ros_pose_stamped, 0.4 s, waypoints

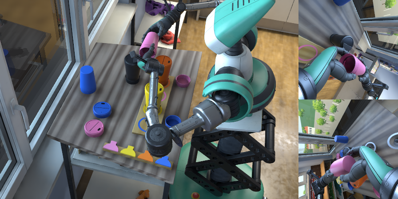R 439 -185 210, 0 100 1, 77 1 -64, 78, tips 16 2 124, 24 94 126, 6 95 126, -10 42 58, -22 42 53. L 437 -90 207, 2 -100 3, -50 1 87, 66, tips 15 -8 125, 24 -89 126, 6 -89 126, -10 -41 62, -21 -40 55. Base. Camera 173 1259 1333, 12 -68 -72, -97 -23 5
right_pose: {position: {x: 0.4387, y: -0.1849, z: 0.2100}, orientation: {x: -0.638, y: -0.299, z: -0.299, w: 0.644}}
right_gripper: {position: 0.0779}
right_thumb: {thumb_x: 0.0157, thumb_y: 0.0017, thumb_z: 0.1240}
right_index: {index_x: 0.0243, index_y: 0.0941, index_z: 0.1259}
right_middle: {middle_x: 0.0061, middle_y: 0.0952, middle_z: 0.1258}
right_ring: {ring_x: -0.0099, ring_y: 0.0418, ring_z: 0.0583}
right_little: {little_x: -0.0220, little_y: 0.0415, little_z: 0.0534}
left_pose: {position: {x: 0.4369, y: -0.0900, z: 0.2070}, orientation: {x: 0.676, y: -0.173, z: 0.194, w: 0.689}}
left_gripper: {position: 0.0662}
left_thumb: {thumb_x: 0.0152, thumb_y: -0.0077, thumb_z: 0.1247}
left_index: {index_x: 0.0241, index_y: -0.0886, index_z: 0.1258}
left_middle: {middle_x: 0.0061, middle_y: -0.0893, middle_z: 0.1255}
left_ring: {ring_x: -0.0097, ring_y: -0.0406, ring_z: 0.0617}
left_little: {little_x: -0.0206, little_y: -0.0396, little_z: 0.0550}
base: {forward: 0.0000, left: 0.0000, turn_left: 0.000}

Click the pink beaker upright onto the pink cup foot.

right_pose: {position: {x: 0.4392, y: -0.2375, z: 0.2148}, orientation: {x: -0.638, y: -0.299, z: -0.299, w: 0.644}}
right_gripper: {position: 0.0850}
right_thumb: {thumb_x: 0.0147, thumb_y: -0.0039, thumb_z: 0.1240}
right_index: {index_x: 0.0234, index_y: 0.0971, index_z: 0.1258}
right_middle: {middle_x: 0.0061, middle_y: 0.0964, middle_z: 0.1255}
right_ring: {ring_x: -0.0099, ring_y: 0.0391, ring_z: 0.0646}
right_little: {little_x: -0.0214, little_y: 0.0392, little_z: 0.0591}
left_pose: {position: {x: 0.4362, y: -0.0758, z: 0.2579}, orientation: {x: 0.678, y: -0.189, z: 0.202, w: 0.682}}
left_gripper: {position: 0.0517}
left_thumb: {thumb_x: 0.0204, thumb_y: -0.0654, thumb_z: 0.1037}
left_index: {index_x: 0.0214, index_y: -0.0569, index_z: 0.1208}
left_middle: {middle_x: 0.0057, middle_y: -0.0573, middle_z: 0.1166}
left_ring: {ring_x: -0.0096, ring_y: -0.0415, ring_z: 0.0571}
left_little: {little_x: -0.0209, little_y: -0.0404, little_z: 0.0520}
